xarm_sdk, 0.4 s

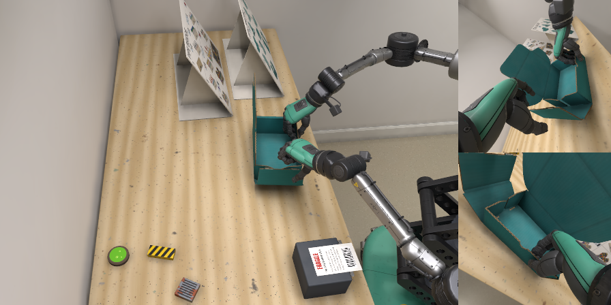R 599 -79 53, -9 -6 -99, 92 38 -11, 0, tips 15 40 124, 20 53 124, 6 50 125, -12 47 121, -27 49 110. L 606 139 147, 42 -10 -90, -60 71 -36, 46, tips 15 -4 125, 15 -87 126, 7 -43 74, -10 -41 66, -21 -39 59. Base. Camera 607 916 1001, 14 -67 -73, -97 -23 2
right.set_servo_cartesian([598.9, -79.4, 52.8, -173.7, 1.0, 112.8])
right.set_gripper_position(0)
right.move_thumb(15.0, 39.6, 123.9)
right.move_index(20.3, 52.6, 124.2)
right.move_middle(5.8, 50.2, 125.2)
right.move_ring(-11.7, 46.9, 121.4)
right.move_little(-27.4, 48.9, 109.5)
left.set_servo_cartesian([605.9, 139.1, 146.6, -158.1, 13.8, -134.1])
left.set_gripper_position(407)
left.move_thumb(15.1, -4.2, 125.3)
left.move_index(15.4, -87.1, 125.6)
left.move_middle(6.6, -43.3, 74.5)
left.move_ring(-10.1, -40.5, 66.1)
left.move_little(-21.1, -39.5, 59.3)
base.move(0.0, 0.0, 0.0)

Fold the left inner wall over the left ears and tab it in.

right.set_servo_cartesian([598.9, -80.6, 45.7, -173.3, 0.9, 112.6])
right.move_thumb(15.7, 72.7, 106.7)
right.move_index(20.1, 37.2, 116.9)
right.move_middle(5.2, 40.7, 120.0)
right.move_ring(-10.9, 43.0, 119.1)
right.move_little(-27.2, 49.7, 109.5)
left.set_servo_cartesian([606.8, 155.6, 139.5, -141.0, 12.4, -122.4])
left.set_gripper_position(393)
left.move_thumb(15.1, -7.6, 124.8)
left.move_index(15.4, -86.6, 125.6)
left.move_middle(6.6, -43.3, 74.6)
left.move_ring(-10.1, -40.7, 65.9)
left.move_little(-21.6, -39.5, 59.5)
base.move(0.0, -0.1, 0.0)
